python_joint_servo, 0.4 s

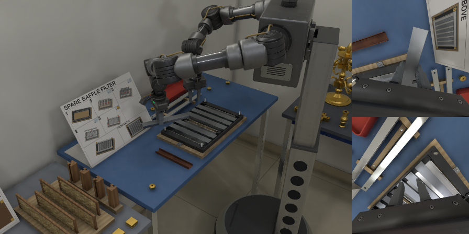R joints 77 7 -108 91 -71 -13 44, 456 -57 952, 0 0 -100, -76 -65 0, 32. L joints 77 21 -103 79 -70 -9 10, 546 190 952, 0 0 -100, 69 -73 0, 29. Torso joints 925. Base. Camera -80 1573 1949, 31 -78 -54, -93 -36 -1
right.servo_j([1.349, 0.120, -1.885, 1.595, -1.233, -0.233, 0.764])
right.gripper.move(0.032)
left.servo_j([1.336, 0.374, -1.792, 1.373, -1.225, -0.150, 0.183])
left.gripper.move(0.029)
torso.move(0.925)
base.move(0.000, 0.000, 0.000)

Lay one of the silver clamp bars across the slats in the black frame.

right.servo_j([1.322, 0.284, -1.787, 1.405, -1.247, -0.190, 1.110])
left.servo_j([1.349, 0.237, -1.883, 1.643, -1.226, -0.212, -0.148])
left.gripper.move(0.000)
